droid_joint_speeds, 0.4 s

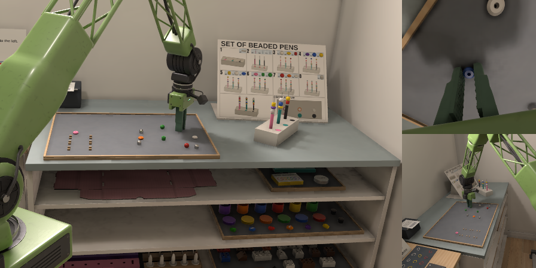R joints 3 42 104 0 33 82, 850 -48 6, 0 0 -100, -100 -9 0, 16. Torso joints 547. Base. Camera -543 -702 579, 86 36 -35, 41 -91 8

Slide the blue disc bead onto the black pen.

[0.00, -0.06, -0.03, 0.00, 0.09, 0.00, 0.87, 0.000, 0.000, 0.000, 0.000]
